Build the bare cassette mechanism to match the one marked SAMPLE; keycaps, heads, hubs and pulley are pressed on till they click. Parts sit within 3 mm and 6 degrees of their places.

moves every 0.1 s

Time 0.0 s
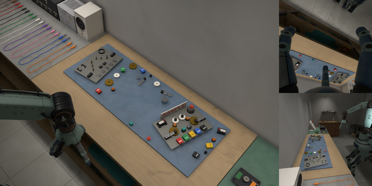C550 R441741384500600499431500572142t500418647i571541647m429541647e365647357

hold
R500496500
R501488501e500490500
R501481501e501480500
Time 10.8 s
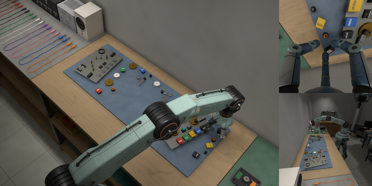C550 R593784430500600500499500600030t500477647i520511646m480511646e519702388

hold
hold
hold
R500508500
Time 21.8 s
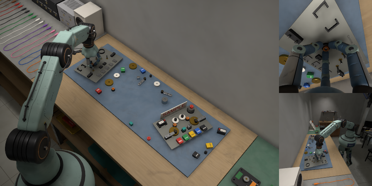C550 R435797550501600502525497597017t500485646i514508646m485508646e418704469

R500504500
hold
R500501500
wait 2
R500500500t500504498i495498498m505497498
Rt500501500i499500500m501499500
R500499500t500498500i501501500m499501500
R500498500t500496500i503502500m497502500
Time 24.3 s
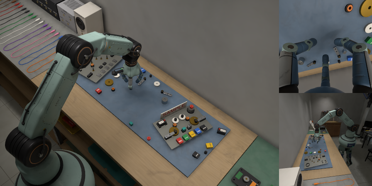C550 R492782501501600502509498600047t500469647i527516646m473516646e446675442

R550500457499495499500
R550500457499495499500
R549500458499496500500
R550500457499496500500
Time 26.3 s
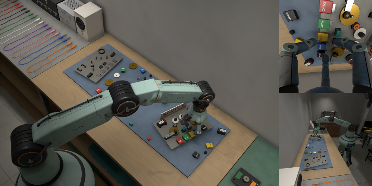C550 R567786438501600499487501599047t500469647i527516646m473516646e487702411

B468500500
B456499499
R503502497501500501500 B452499499
B456500499
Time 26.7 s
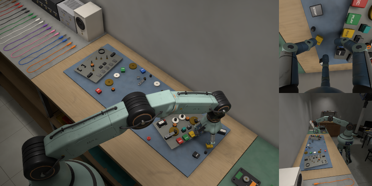C550 R582787423500600500487500599047t500469647i527516646m473516646e500702399

B468500500
R497498502 B485500500
hold
hold
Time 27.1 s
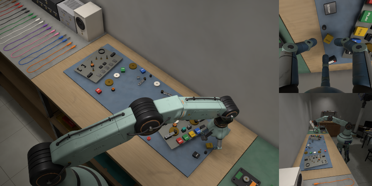C550 R586786419500600500487500599047t500469647i527516646m473516646e506702392

hold
hold
hold
hold
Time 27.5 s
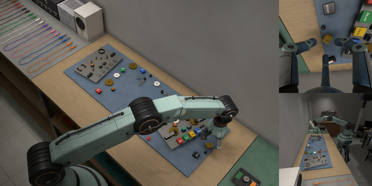C550 R586786419500600500487500599047t500469647i527516646m473516646e506702393

hold
R500511501
R500523502
R500529503
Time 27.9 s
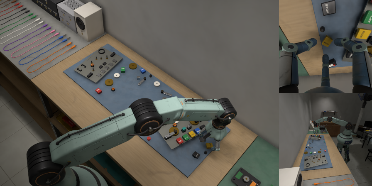C550 R586792420500600500487500599047t500469647i527516646m473516646e507705393

R501526503
R500520501
R500512500
R500506500
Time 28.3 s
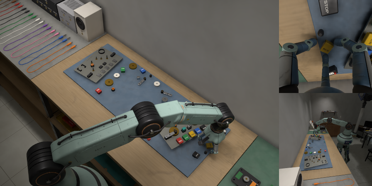C550 R586800421500600500487500599047t500469647i527516646m473516646e508710394

hold
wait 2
Rt500505500i496498500m504498500
hold
Rt500505500i496498500m504498500
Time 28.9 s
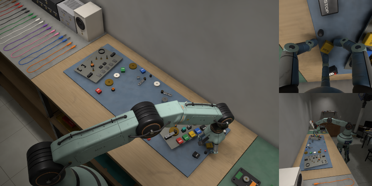C550 R586800421500600500487500599042t500472647i525515646m475515646e508710394

Rt500505500i496498500m504498500
Rt500505500i496498500m504498500
Rt500505500i496498500m504497500
Rt500505500i501500500m499500500
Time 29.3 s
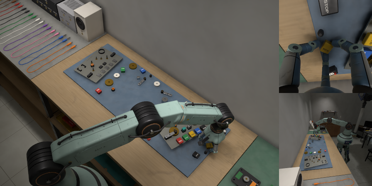C550 R586800421500600500487500599033t500478647i522513647m478513647e508710394

Rt500505500i501500500m499500500
Rt500505500
Rt500505500
Rt500505500
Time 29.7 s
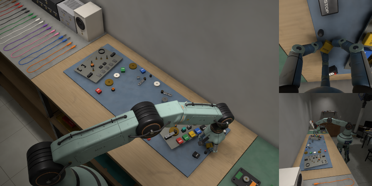C550 R586800421500600500487500599030t500483647i523513647m477513647e508710394

Rt500505500
Rt500505500
Rt500505500
Rt500505500
